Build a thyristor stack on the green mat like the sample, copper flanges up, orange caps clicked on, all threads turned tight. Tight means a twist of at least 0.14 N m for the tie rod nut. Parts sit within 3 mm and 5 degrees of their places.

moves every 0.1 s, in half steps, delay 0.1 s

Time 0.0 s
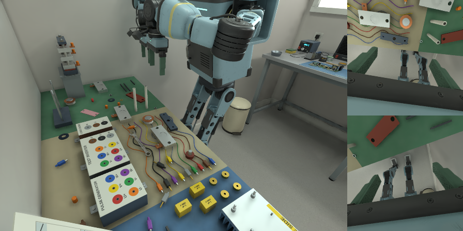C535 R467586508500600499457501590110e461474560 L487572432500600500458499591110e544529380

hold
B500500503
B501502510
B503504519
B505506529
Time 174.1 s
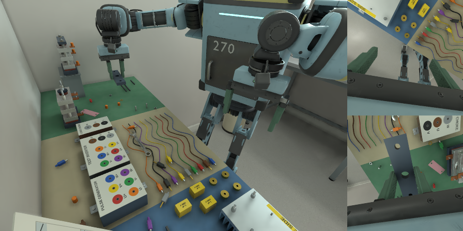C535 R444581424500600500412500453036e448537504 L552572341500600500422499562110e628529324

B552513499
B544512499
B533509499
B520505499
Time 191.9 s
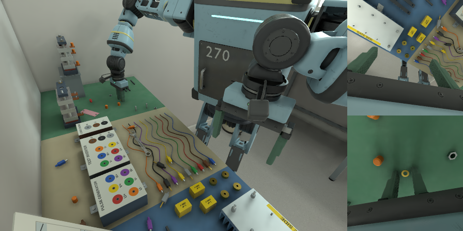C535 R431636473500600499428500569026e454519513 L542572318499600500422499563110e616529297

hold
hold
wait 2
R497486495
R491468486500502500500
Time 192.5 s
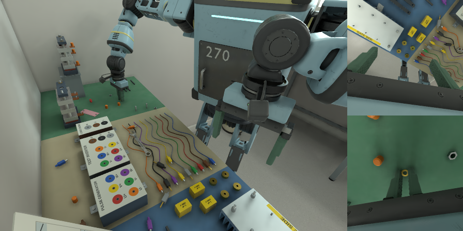C535 R431636473500600499428500569014e454519513 L542572318499600500422499563110e616529297

R475450466500506500500
R463440445500508500500
R455438433500508500500
R451444430500508498500
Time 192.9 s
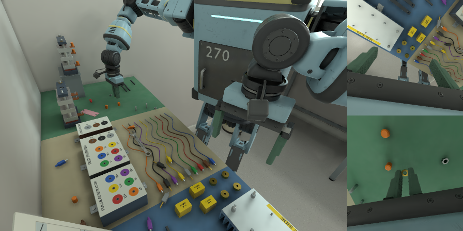C535 R426626466499600499430500572014e454517514 L542572318499600500422499563110e616529297

R450446428500508500500
R450446426500508500500
R450446428500510500500
R450446428500510500500
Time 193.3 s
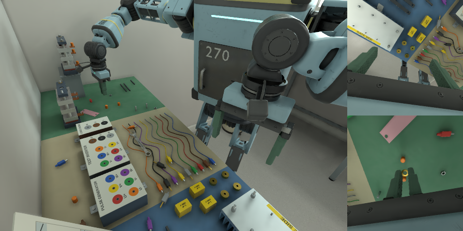C535 R416613451500600499435501576014e450522510 L542572318500600500422499563110e616529297

R450446428500508500500
R450448428500508500500
R450446428500508502500e470534438
R450446428502508502500e470526430
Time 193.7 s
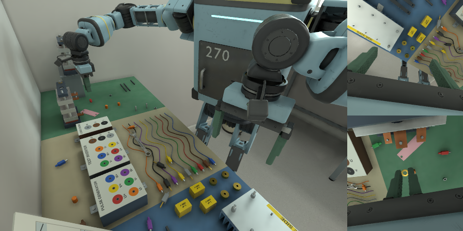C535 R405601435501600499440501580014e444531500 L542572318500600500422499563110e616529297

R450446428502508500500
R452454428500508500500
R457464435500508502500
R464478447500506502500
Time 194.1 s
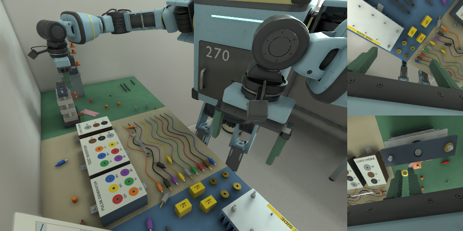C535 R394590419501600499445501584014e438536483 L542572318500600500422500563110e616529297

R477496466500504502500
R489512485
hold
R500506500
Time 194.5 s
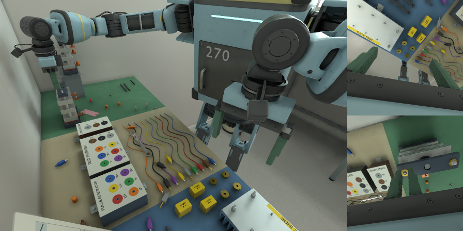C535 R388588411500600499448501585014e436538472 L542572318500600500422499563110e616529297

hold
hold
R505502503
R511504504
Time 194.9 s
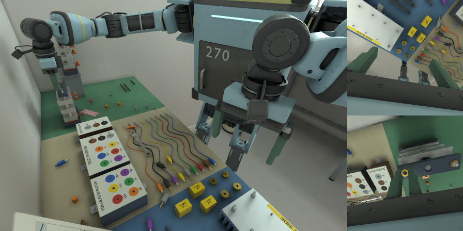C535 R389589411500600499448501585014e436539472 L542572318499600500422499563110e616529297

R513504505
R512502503
R506502501
R502504500
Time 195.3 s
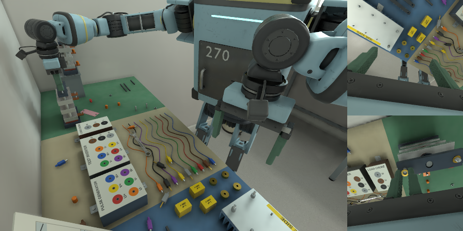C535 R391590412500600499448501585014e436539475 L542572318499600500422499563110e616529297

R500512500
R500518500
R500518500
R500512500
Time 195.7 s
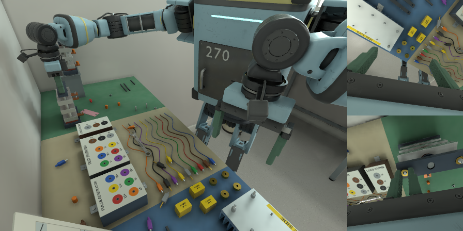C535 R391592412500600499448501585014e436539475 L542572318500600500422499563110e616529297

R500508500
hold
hold
R500502500500500500510
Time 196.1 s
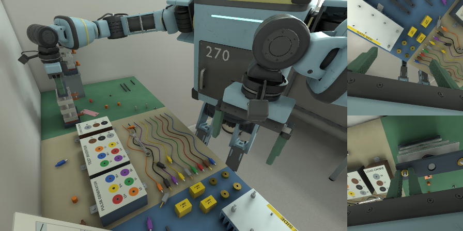C535 R391593412500600499448501585014e437540475 L542572318499600500422499563110e616529297

hold
hold
hold
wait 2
R499484504
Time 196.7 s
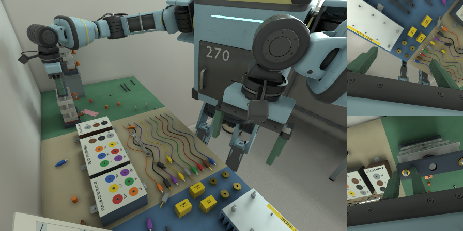C535 R391593412500600499448501585024e437540475 L542572318500600500422499563110e616529297

R500468510
R505466524
R512482541
R517506563
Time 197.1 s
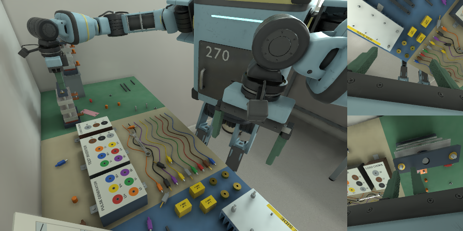C535 R392588416499600499448500585024e437538478 L542572318499600500422499563110e616529297

R522528580500500498500
R522540587
R522546587
R523548585
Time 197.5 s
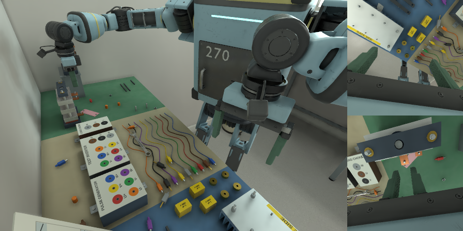C535 R397594433500600499448500585024e441534493 L542572319499600500422499563110e616529297

R524550587
R523548585
R523548585
R522550587
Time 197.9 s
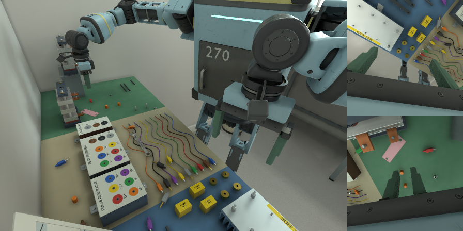C535 R402605451500600499448500585024e448525506 L542572318499600500422499563110e616529297

R522548587e524470530
R523548585e525474528
R523548583
R521544582
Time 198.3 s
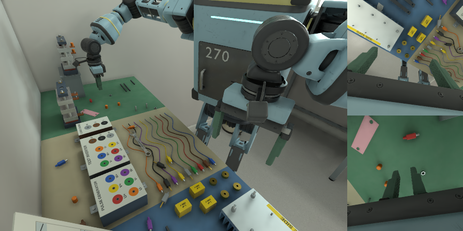C535 R407616470500600499448501585024e453518513 L542572318500600500422499563110e616530297

R520544578
R516534559
R510522539
R504512519
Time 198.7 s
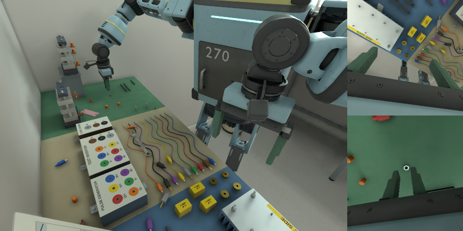C535 R411625485500600499448501585024e456515515 L542572318499600500422499563110e616529297

hold
hold
hold
hold
R502504498500506500500
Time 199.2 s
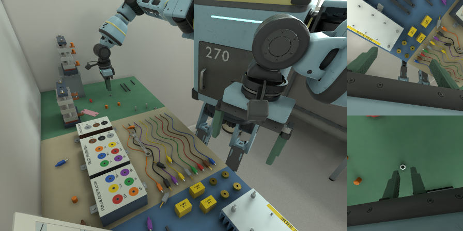C535 R411626486500600499448500585024e456515515 L542572318500600500422499563110e616529297

R503508497500516500500
R505514497500524500500
R503518497500530500500
R503520497500532500500
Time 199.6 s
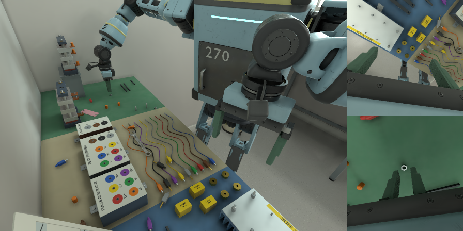C535 R412628486500600499460501592024e456516515 L542572318500600500422499563110e616529297

R503518497500530502500
R502520498500526502500
R502524498500520500500
R500522500500512500500
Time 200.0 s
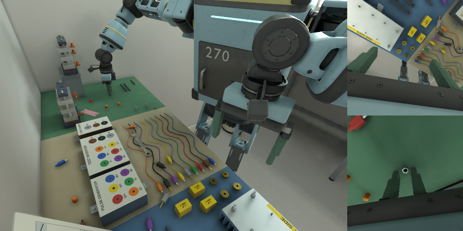C535 R412632485499600499480501598024e454518514 L542572318499600500422499563110e616529297

R500518500
R500512500
hold
hold
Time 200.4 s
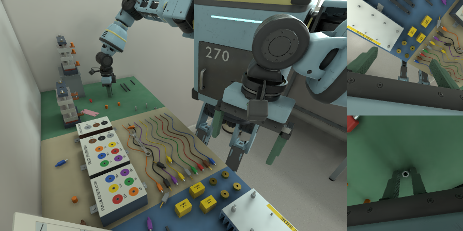C535 R412636485499600499484501599024e453521512 L542572318499600500422499563110e616529297

R500500500500500500476
hold
hold
hold
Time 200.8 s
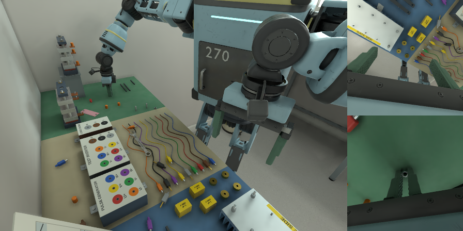C535 R412636485499600499484501599012e453521512 L542572318500600500422499563110e616529297

hold
hold
R497480495500496500500
R490460488500492500500
R478444471500486500500
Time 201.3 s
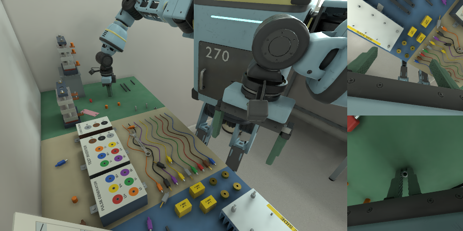C535 R412634485499600499483501599012e453520513 L542572318500600500422499563110e616529297

R467436452500482500500
R457432442500480500500
R456434439500478498500
R454436437500478500500
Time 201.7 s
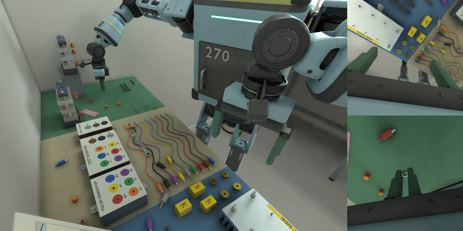C535 R405620476499600499470501596012e454518513 L542572318500600500422499563110e616529297

R455436435500478500500
R454436437500478500500
R455436435500478500500
R456438437500478500500
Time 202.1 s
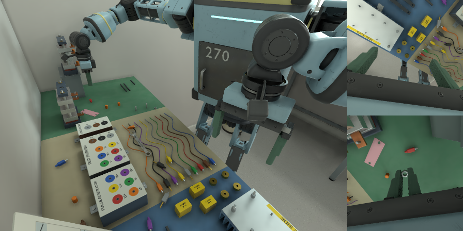C535 R395606462500600499455501589012e450522509 L542572318500600500422499563110e616529297

R454438437500478500500
R455436435500478502500
R455438435500478502500e469524436
R454446437500480500500
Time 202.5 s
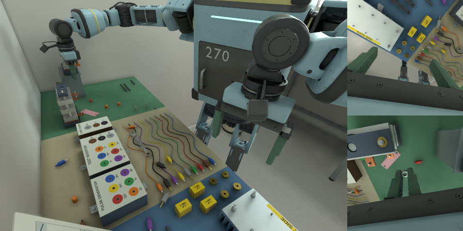C535 R385592448500600499440501580012e444530499 L542572318500600500422500563110e616529297

R458458440502482500500
R467486452502484500500
R476506468500490502500
R487522483500494502500
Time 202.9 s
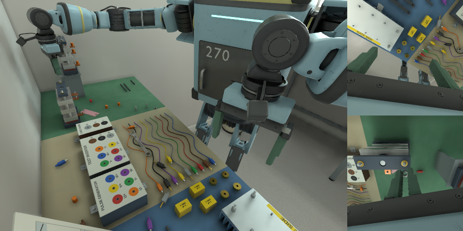C535 R377583436500600499430501571012e438534483 L542572318500600500422499563110e616529297

R495530495
R498522500
hold
hold
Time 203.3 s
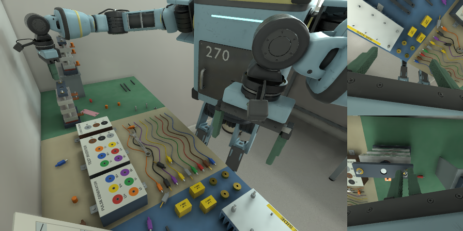C535 R375588433499600499428500569012e437536480 L542572318500600500422499563110e616529297

hold
R505504505
R510508510
R510508510
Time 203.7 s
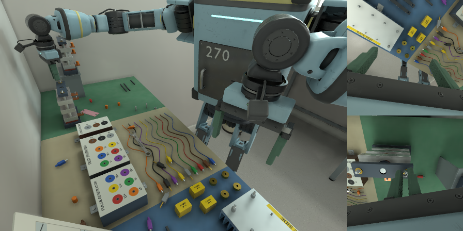C535 R375589434499600499428500569012e437536481 L542572318500600500422499563110e616529297

R509504508
R505504505
hold
R500508498
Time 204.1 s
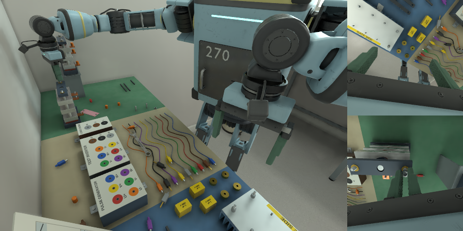C535 R377590436499600499428500569012e438536484 L542572318499600500422499563110e616529297

R500512498
R500512500
R500510500
hold
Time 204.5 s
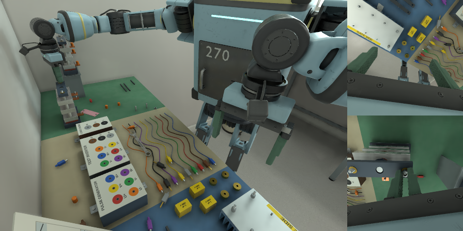C535 R377592436499600499428500569012e438536484 L541572318500600500422499563110e616529297

hold
R502502500500540498500
R502502500500582498500
R502502500500598500500
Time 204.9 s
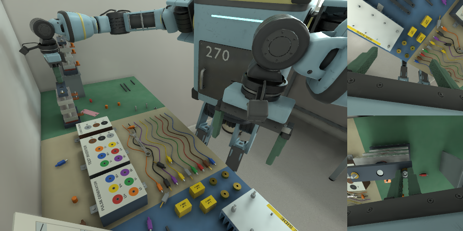C535 R377592436499600499443500582012e438537483 L542572318500600500422499563110e616529297

R502502500500600500500
R502502500498600498500e500496502
R502502500498600498500
R502502500500600498500
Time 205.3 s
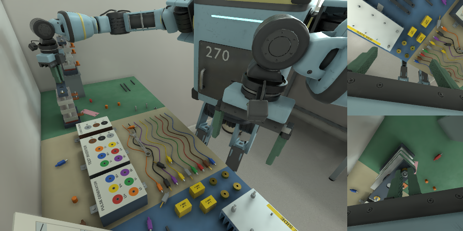C535 R377592436499600499514501599012e438537484 L542572318500600500422499563110e616529297

R502502500500600500500
R502502500500598500500
R502502500500598498500
R502502500500598498500
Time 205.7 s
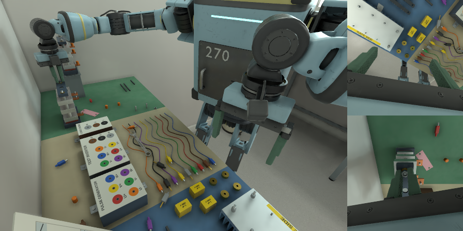C535 R377592435499600499578502563012e438537484 L542572318500600500422499563110e616529297

R502502500500598500500
R502502500500600500500e500496502
R502502500498600498500
R502502500498600500500
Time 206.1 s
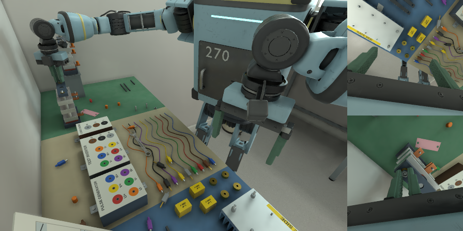C535 R377592435499600499600501493012e438538483 L542572318500600500422499563110e616529297

R502502500500592500500
R502502500500558498500
hold
hold
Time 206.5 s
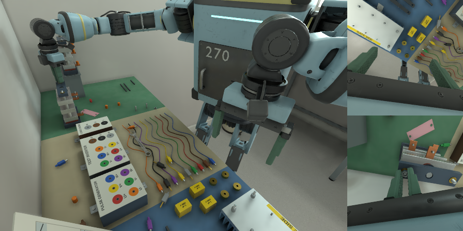C535 R377592435499600499582500443012e438538483 L542572318500600500422499563110e616529297

hold
R502502500500500500510
R502502500500500500509
hold
hold
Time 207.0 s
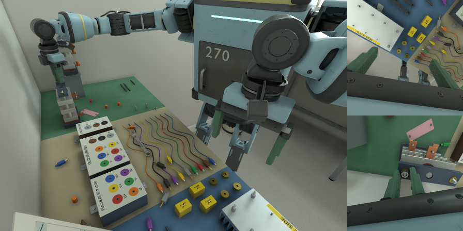C535 R377592435499600499582500443021e438538484 L542572318500600500422499563110e616529297

hold
R500502500
R500502500500474500500
R500502500500432500500
R500500500500404500500
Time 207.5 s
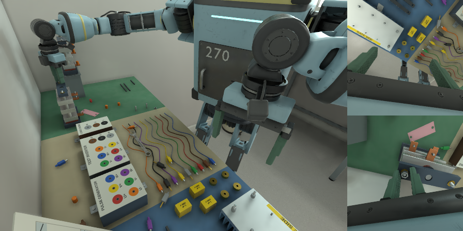C535 R377593436499600499590500456021e438538484 L542572318499600500422499563110e616529297

R500500500500396500500
R500500500500394500500
R500500500502392500500e498492498
R500500500502394500500
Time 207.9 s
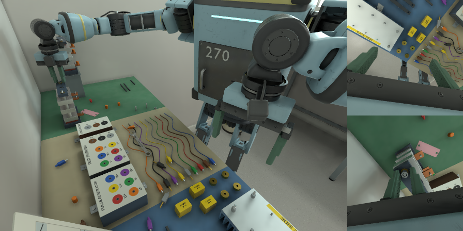C535 R377593435499600499595501532021e438538484 L542572318500600500422499563110e616529297

R498498500500394500500
R500502500500394498500
R500500500500392500500
R500500500500394500500
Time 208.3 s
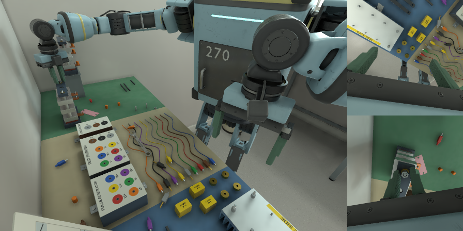C535 R377593435500600499543501590021e438537483 L542572318500600500422499563110e616529297

R500500500500394500500
R500500500500392500500
R500500500500394500500
R500500500500392500500e498492502
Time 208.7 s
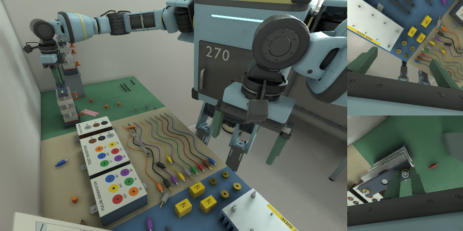C535 R377593435499600499464501593021e438537483 L542572318500600500422499563110e616529297

R500500500500394500500
R500500502500394500500
R500498500500394500500
R500500500500394500500
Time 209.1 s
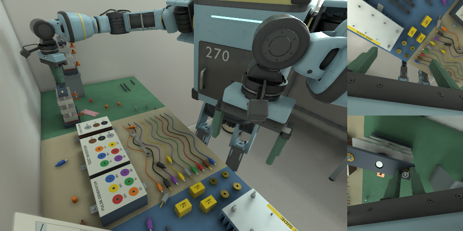C535 R377593436499600499408500538021e438536483 L542572318499600500422499563110e616529297

R500502500500394500500
R500502500502392500500
R500500500502394500500
R500500500500394500500e500492502
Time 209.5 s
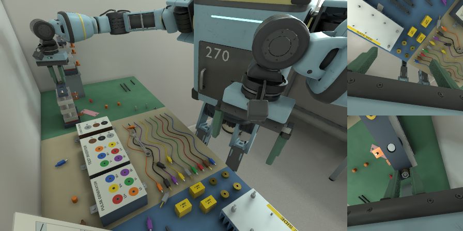C535 R377593436499600500408499460021e438537483 L542572318500600500422499563110e616529297

R500500500500394500500
R500498500500394500500
R500500500500394500500
R500500500500418500500
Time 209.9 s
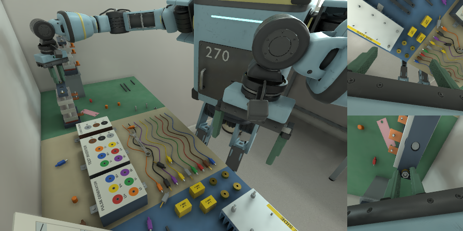C535 R377593436499600499465499406021e438536483 L542572318500600500422499563110e616529297

R500500500500460500500
hold
hold
R500500500500502500479
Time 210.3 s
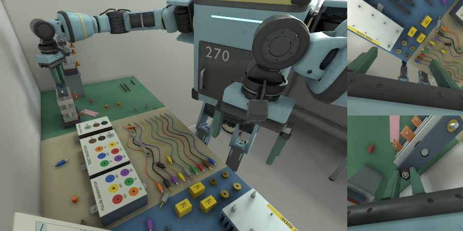C535 R377593436499600499493499400021e438536484 L542572318500600500422499563110e616529297

hold
hold
hold
R500500500500524500500
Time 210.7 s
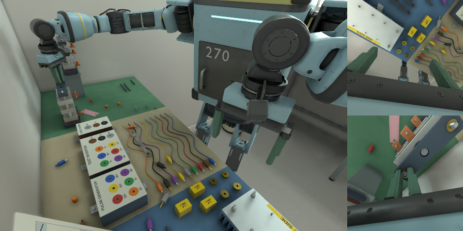C535 R377593436499600499492499400012e438536484 L542572318500600500422499563110e616529297

R500500500500566500500
R500500500500596500500
R500500500500606500500
R500500500500608500500e500496500
